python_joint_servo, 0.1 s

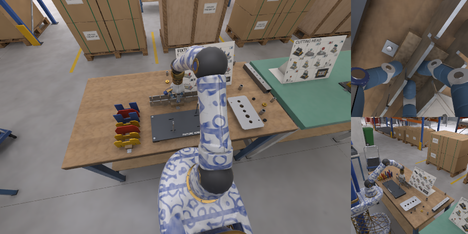R joints 5 42 11 89 -10 50 10, 581 24 55, 0 0 -100, 100 -1 0, 22, tips 0 -19 147, 16 10 146, -16 9 146. Torso joints 520. Base. Camera 9 138 712, 54 -10 -83, -18 -98 0
arm.servo_j([0.092, 0.734, 0.198, 1.551, -0.169, 0.871, 0.173])
arm.gripper.move(0.022)
arm.move_thumb(0.000, -0.019, 0.147)
arm.move_index(0.016, 0.010, 0.146)
arm.move_middle(-0.016, 0.009, 0.146)
torso.move(0.520)
base.move(0.000, 0.000, 0.000)

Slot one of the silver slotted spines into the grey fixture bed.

arm.gripper.move(0.016)
arm.move_thumb(0.000, -0.014, 0.147)
arm.move_index(0.012, 0.008, 0.146)
arm.move_middle(-0.012, 0.007, 0.146)
